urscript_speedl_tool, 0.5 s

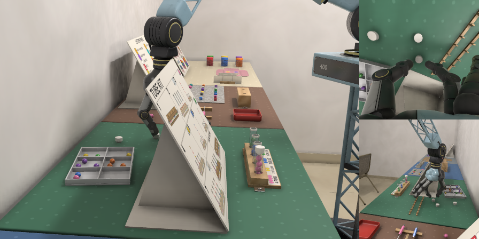R -43 349 1154, 0 100 1, 95 -1 32, 29, tips 0 -27 176, 30 125 157, 0 25 178, -30 125 157. Base. Camera 402, 0 27 96, 100 -1 0

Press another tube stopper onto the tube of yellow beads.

speedl(in_tool([-0.003, -0.003, 0.044, 0.00, 0.00, 0.00]), a=5)
rq_move(210)
set_thumb([0.000, 0.002, 0.000])
set_index([0.000, 0.000, 0.000])
set_middle([0.000, -0.005, 0.000])
set_ring([0.000, 0.000, 0.000])
set_base([0.000, 0.000, 0.000])
